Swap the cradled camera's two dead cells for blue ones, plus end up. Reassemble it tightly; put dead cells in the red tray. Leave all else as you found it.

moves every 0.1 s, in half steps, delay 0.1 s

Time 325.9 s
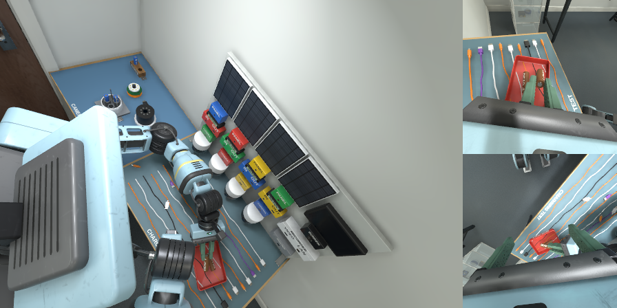C558 R510680250500600499498501600110e496639177 L547717254515566427402500480017e494697356

L506522495
L506532490
L508538489
L508536489
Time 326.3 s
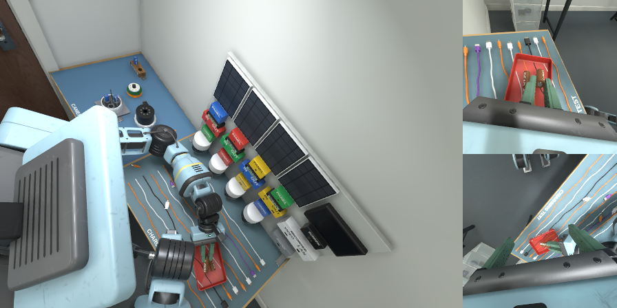C558 R510680250500600499498501600110e496639177 L548723253515566427402500480017e494700354

L505530493
L503524496
L502516499500500500517
hold
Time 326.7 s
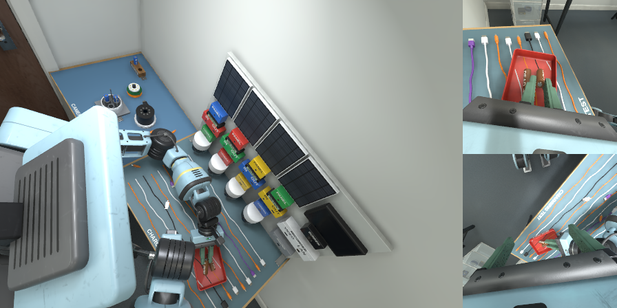C558 R510680250500600499498501600110e496639177 L549729252515566427402500480023e494702353

L500502500
hold
hold
hold
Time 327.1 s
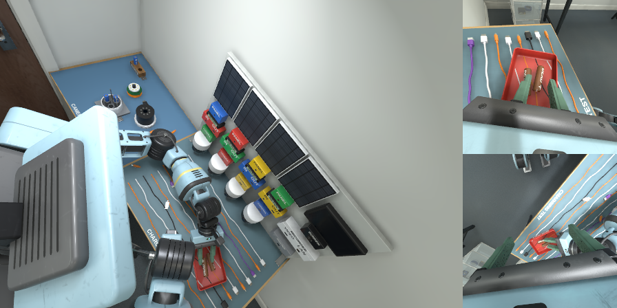C558 R510680250500600499498501600110e496639177 L549729252515566427402500480034e494702353

L497482504
L497462511
L495442521
L489430535500498500496
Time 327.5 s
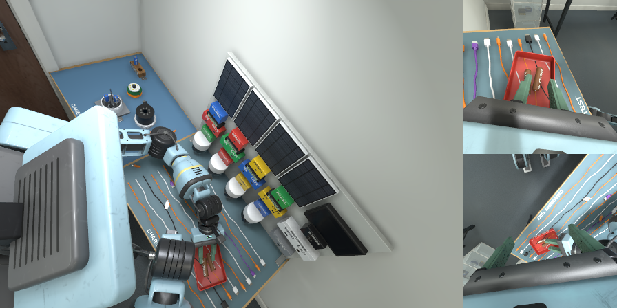C558 R510680250500600499498501600110e496639177 L548721254515566427402500480034e494699355

L476440562503492501500
L463458589505486502500e464468582
L455474605505484502500e446474596
L451484614505484502500e430482600
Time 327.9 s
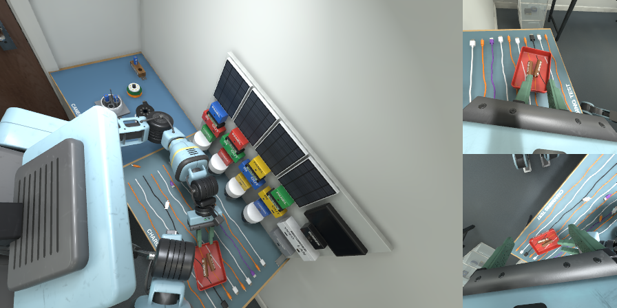C558 R510680250500600499498501600110e496639177 L541711272522568430404501471030e487692372

L448492617506482503500e421482595
L448492617506482503500e415476587
L448490617506482503500
L448488617506482503500
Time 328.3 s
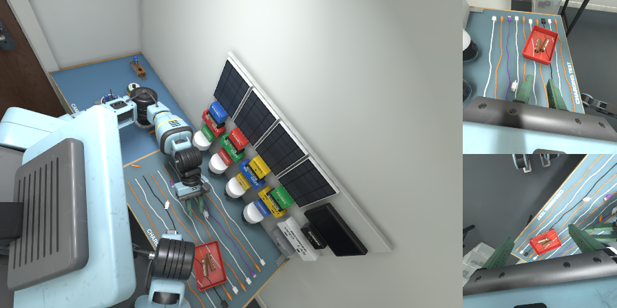C558 R510680250500600499498501600110e496639177 L530709297530572437409501458030e468688391

L449490619506482503500
L449492619505482504500
L448490617505482504500
L448490617507482505500
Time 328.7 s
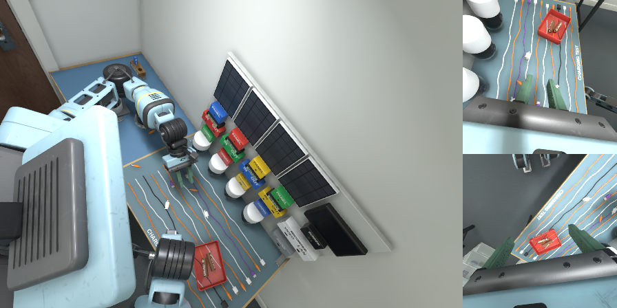C558 R510680250500600499498501600110e496639177 L519706323536575445416500445030e442680404

L447490620507482505500
L447490618505482504500
L447490618505482504500e382452498
L448488617507482505500
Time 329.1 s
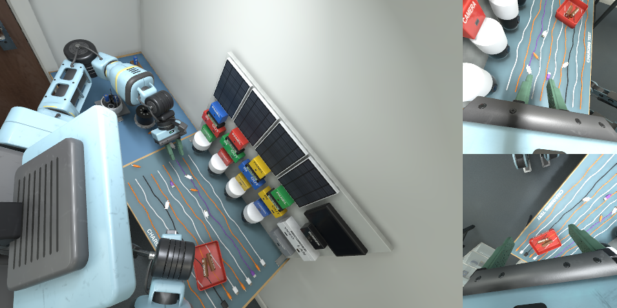C558 R510680250500600499498501600110e496639177 L507704349541578453425500434030e415669407

L448488617505482506500
L448490617505482506500
L447492618505484506500e423480477
L447492618505484506500e439488478
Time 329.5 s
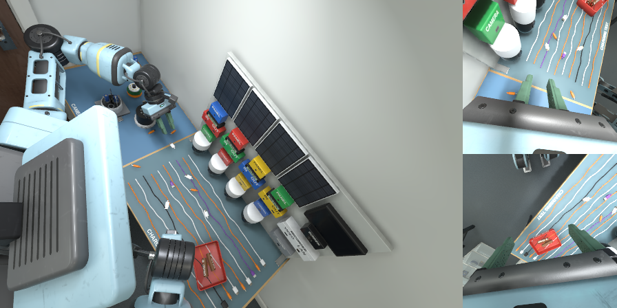C558 R510680250500600499498501600110e496639177 L496702375544582462434500425030e395662402

L447494618506484508500e451488480
L447494618507486510500e464486483
L445496619508486511500e475486486
L444498617509488513500e487492493
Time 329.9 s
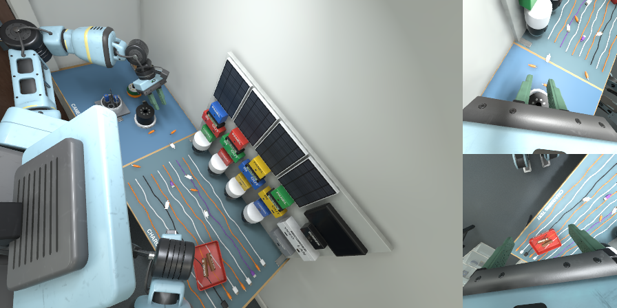C558 R510680250499600499498501600110e496639177 L484700401542586471443500418030e386659399

L444500617510490515500e496494497
L445502619511490517500e507490501
L445504619512492519500e519492506
L444506617512494519500e529494512
